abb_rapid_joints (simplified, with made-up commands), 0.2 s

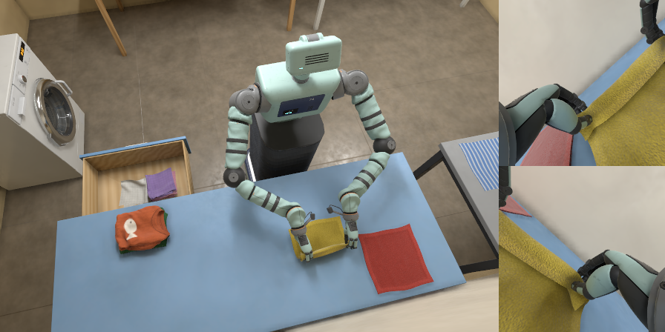R joints 63 34 -66 77 20 -58 100, 672 -97 842, 41 9 -91, 91 -1 41, 4, tips 14 34 103, 18 50 105, 3 51 105. L joints 61 33 -63 79 19 -60 98, 662 86 842, 41 -10 -91, -91 0 -41, 4, tips 15 -34 102, 18 -50 105, 3 -52 104. Torso joints 237. Base. Camera 808 -386 2147, -42 10 -90, 22 98 0
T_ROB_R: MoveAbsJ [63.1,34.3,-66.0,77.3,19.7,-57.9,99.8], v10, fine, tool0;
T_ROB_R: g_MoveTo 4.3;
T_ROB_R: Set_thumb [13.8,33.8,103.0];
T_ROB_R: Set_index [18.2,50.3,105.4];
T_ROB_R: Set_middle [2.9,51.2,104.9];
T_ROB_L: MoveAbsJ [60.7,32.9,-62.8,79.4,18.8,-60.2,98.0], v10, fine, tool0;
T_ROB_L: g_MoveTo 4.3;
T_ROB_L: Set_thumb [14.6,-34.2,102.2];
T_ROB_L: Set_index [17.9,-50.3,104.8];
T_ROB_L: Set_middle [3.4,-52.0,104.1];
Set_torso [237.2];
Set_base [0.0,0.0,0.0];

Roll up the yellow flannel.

T_ROB_R: MoveAbsJ [59.2,34.2,-64.5,80.2,5.2,-58.6,106.9], v80, fine, tool0;
T_ROB_R: g_MoveTo 0.0;
T_ROB_R: Set_thumb [14.8,45.3,98.3];
T_ROB_R: Set_index [17.3,39.2,101.3];
T_ROB_R: Set_middle [3.2,46.4,102.7];
T_ROB_L: MoveAbsJ [56.6,32.8,-61.5,82.2,4.4,-60.1,104.3], v100, fine, tool0;
T_ROB_L: g_MoveTo 0.0;
T_ROB_L: Set_thumb [14.6,-43.4,98.6];
T_ROB_L: Set_index [17.6,-41.4,101.4];
T_ROB_L: Set_middle [3.6,-49.7,102.8];
Set_base [0.0,-0.1,0.0];
